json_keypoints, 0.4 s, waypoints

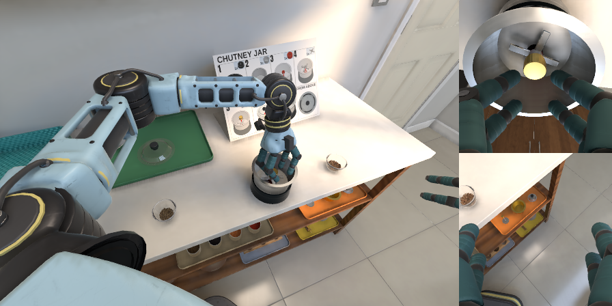R 539 -251 190, 63 11 -77, 17 -99 0, 112, tips 19 -66 131, 19 66 131, -19 66 131, -19 -66 131. L 475 107 98, -14 -26 -96, 88 -47 0, 30, tips 19 23 131, 19 -23 131, -19 -23 131, -19 23 131. Base. Head 32 48. Camera 121 42 545, 56 36 -74, 54 -84 0
{"right": {"points": [462.8, -264.3, 282.4, 527.5, -186.2, 190.5, 549.9, -316.0, 190.3], "thumb": [18.6, -65.9, 131.1], "index": [18.6, 65.8, 131.2], "middle": [-18.6, 65.8, 131.2], "ring": [-18.6, -65.8, 131.2]}, "left": {"points": [491.2, 138.9, 212.7, 496.9, 95.7, 98.2, 453.1, 119.1, 98.0], "thumb": [18.9, 22.9, 130.9], "index": [18.6, -23.0, 131.2], "middle": [-18.6, -22.9, 130.9], "ring": [-18.6, 22.6, 130.6]}, "base": [0.0, 0.0, 0.000], "head": [0.566, 0.838]}

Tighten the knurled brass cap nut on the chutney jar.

{"right": {"points": [462.6, -264.1, 282.5, 527.4, -186.1, 190.6, 549.7, -315.8, 190.5], "thumb": [18.6, -65.8, 131.2], "index": [18.6, 65.7, 131.2], "middle": [-18.6, 65.7, 131.2], "ring": [-18.6, -65.7, 131.2]}, "left": {"points": [469.4, 139.6, 212.3, 511.2, 121.8, 98.5, 469.8, 94.7, 98.3], "thumb": [19.0, 23.0, 130.9], "index": [18.6, -22.7, 131.2], "middle": [-18.6, -22.0, 131.1], "ring": [-18.6, 21.8, 131.2]}, "base": [0.0, 0.2, 0.000], "head": [0.563, 0.836]}
